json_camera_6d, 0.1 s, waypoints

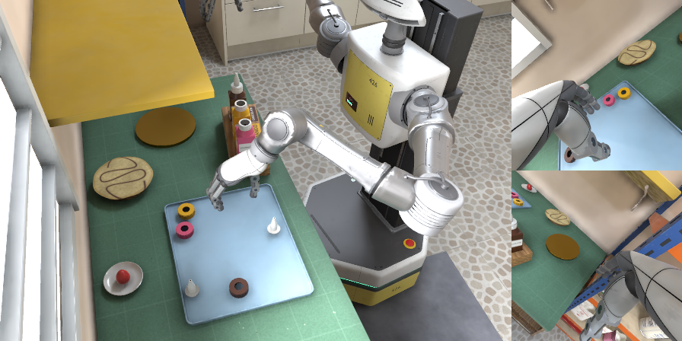R -103 -512 1561, 0 70 71, -90 32 -31, 104, tips 9 -10 133, 25 112 135, 7 113 135, -11 113 131. L -48 59 1150, 0 69 72, 97 -19 17, 67, tips 12 -9 134, 24 -92 136, 7 -92 136, -11 -93 131. Base. Camera 1815, 0 -70 -71
{"right": {"position": [-0.103, -0.512, 1.561], "rotation": [0.443, 0.637, -0.631, -0.896, 0.319, -0.308], "gripper": 0.104, "thumb": [0.009, -0.010, 0.133], "index": [0.025, 0.112, 0.135], "middle": [0.007, 0.113, 0.135], "ring": [-0.011, 0.113, 0.131]}, "left": {"position": [-0.048, 0.059, 1.150], "rotation": [-0.254, -0.696, 0.671, 0.967, -0.185, 0.173], "gripper": 0.067, "thumb": [0.012, -0.009, 0.134], "index": [0.024, -0.092, 0.136], "middle": [0.007, -0.092, 0.136], "ring": [-0.011, -0.093, 0.131]}, "base": [0.000, 0.000, 0.000]}

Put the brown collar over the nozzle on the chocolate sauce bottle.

{"right": {"position": [-0.103, -0.513, 1.561], "rotation": [0.443, 0.638, -0.629, -0.896, 0.318, -0.309], "gripper": 0.104, "thumb": [0.009, -0.010, 0.133], "index": [0.025, 0.112, 0.135], "middle": [0.007, 0.113, 0.135], "ring": [-0.011, 0.113, 0.131]}, "left": {"position": [-0.048, 0.137, 1.115], "rotation": [-0.352, -0.673, 0.651, 0.936, -0.250, 0.247], "gripper": 0.068, "thumb": [0.012, -0.009, 0.135], "index": [0.024, -0.093, 0.136], "middle": [0.007, -0.092, 0.136], "ring": [-0.011, -0.093, 0.131]}, "base": [0.000, 0.000, 0.000]}
